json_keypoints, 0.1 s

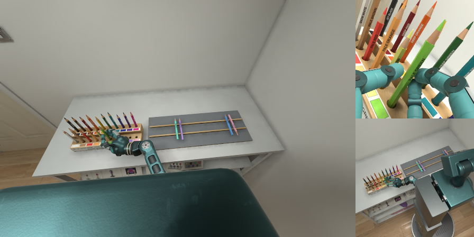R -299 484 105, -72 69 -5, 70 72 0, 12, tips 0 -25 152, 7 4 153, -8 5 153. Base. Head 85 52. Camera 36 75 717, 5 61 -79, 100 -9 0
{"arm": {"points": [-212.7, 400.8, 110.5, -310.0, 472.7, 104.5, -287.7, 495.7, 104.6], "thumb": [0.0, -25.1, 152.3], "index": [7.5, 4.3, 153.1], "middle": [-8.0, 4.6, 153.0]}, "base": [0.0, 0.0, 0.000], "head": [1.483, 0.906]}

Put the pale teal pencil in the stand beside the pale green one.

{"arm": {"points": [-195.5, 390.5, 113.6, -292.2, 462.9, 106.5, -270.2, 485.5, 106.5], "thumb": [0.0, -25.3, 151.8], "index": [6.8, 4.0, 153.1], "middle": [-7.4, 4.3, 152.8]}, "base": [0.1, 0.0, 0.000], "head": [1.481, 0.907]}
